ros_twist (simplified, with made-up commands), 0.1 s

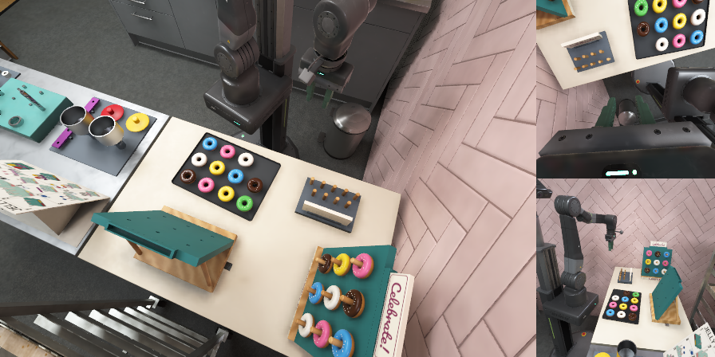R 150 369 356, 0 -1 -100, 9 -100 1, 35. Base. Camera 597 552 888, -32 -26 -91, -60 80 -1

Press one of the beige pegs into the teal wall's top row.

twist: {linear: {x: 0.062, y: 0.082, z: -0.211}, angular: {x: -0.06, y: 0.01, z: 0.12}}
gripper: {position: 0.026}
cmd_vel: {linear: {x: 0.000, y: 0.000}, angular: {z: 0.00}}
